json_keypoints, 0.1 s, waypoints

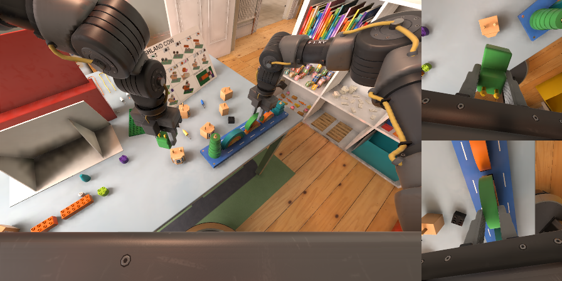R 622 -206 105, 0 0 -100, -79 -61 0, 23. L 400 135 232, 0 0 -100, -24 -97 0, 38. Base. Head 0 55. Camera 123 0 622, 57 0 -82, 0 -100 0
{"right": {"points": [622.0, -206.3, 224.8, 639.3, -192.9, 104.9, 605.1, -219.3, 104.8]}, "left": {"points": [400.0, 134.5, 351.8, 393.1, 106.8, 231.8, 407.1, 162.7, 231.9]}, "base": [0.0, 0.0, 0.000], "head": [-0.001, 0.960]}

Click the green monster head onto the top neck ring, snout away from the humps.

{"right": {"points": [621.5, -206.3, 204.8, 630.1, -200.0, 84.9, 614.3, -212.2, 84.8]}, "left": {"points": [399.5, 135.2, 351.6, 397.2, 125.7, 231.5, 402.1, 145.1, 231.6]}, "head": [-0.014, 0.958]}
